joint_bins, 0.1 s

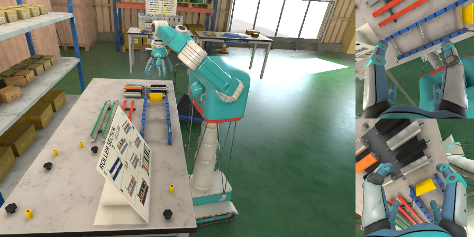R joints 134 99 -125 133 -70 79 132, 316 -357 1036, 0 0 -100, -12 99 0, 110, tips 0 -62 124, 62 0 124, 0 62 124, -62 0 124. L joints 123 45 -76 91 -54 99 -2, 379 70 1206, 0 0 -100, 21 -98 0, 126, tips 0 73 123, 73 0 123, 0 -73 123, -73 0 123. Torso joints 424. Base. Camera 585 1228 1586, -24 -84 -49, -97 24 6

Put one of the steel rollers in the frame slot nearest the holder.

126 128 129 128 127 128 114 194 128 128 128 125 128 129 128 125 129 131 128 129 128 128 128 128 128 128 128 255 128 128 128 128 128 128 128 128 128 128 128 128 128 128 128 128
